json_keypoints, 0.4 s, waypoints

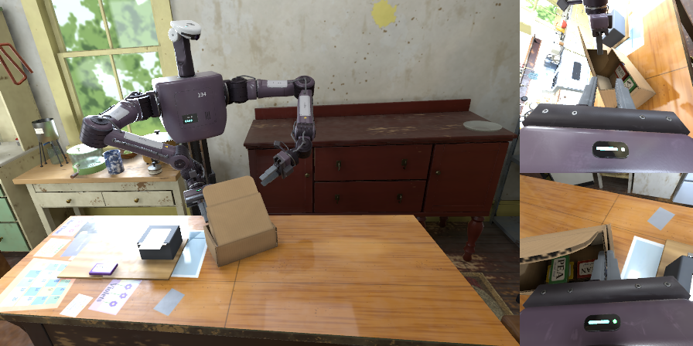R 535 -114 129, 81 2 -59, -2 -100 -5, 2. L 497 127 203, 13 -91 -39, -47 29 -83, 30. Base. Camera 1502 -284 743, -84 33 -42, 40 92 -7
{"right": {"points": [437.9, -116.4, 199.7, 535.1, -103.2, 129.6, 534.8, -125.3, 128.5]}, "left": {"points": [481.2, 236.2, 250.4, 484.9, 134.1, 182.6, 508.5, 119.5, 224.4]}, "base": [0.0, 0.0, 0.000]}

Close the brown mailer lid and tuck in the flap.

{"right": {"points": [438.4, -116.4, 199.5, 535.4, -102.2, 129.3, 535.0, -126.0, 128.0]}, "left": {"points": [494.6, 242.4, 224.4, 480.5, 122.5, 203.0, 514.4, 122.4, 239.8]}, "base": [-0.2, 0.3, 0.000]}
